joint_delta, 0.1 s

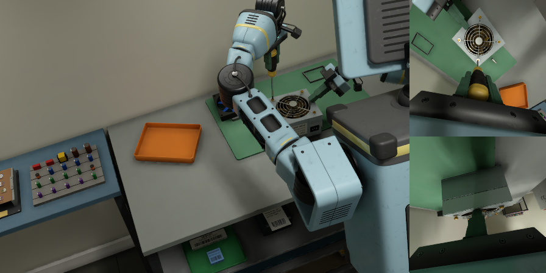R joints 82 24 -63 83 96 -58 -47, 553 21 113, 3 80 -60, -100 3 0, 0. L joints 123 20 -86 63 -84 100 -103, 608 145 269, 0 -1 -100, -54 84 -1, 31. Torso joints 440. Base. Camera -572 575 1235, 69 -10 -71, -26 -96 -13

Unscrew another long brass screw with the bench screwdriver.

R499498495494496498500501 L502502497500504501213469 B500500500
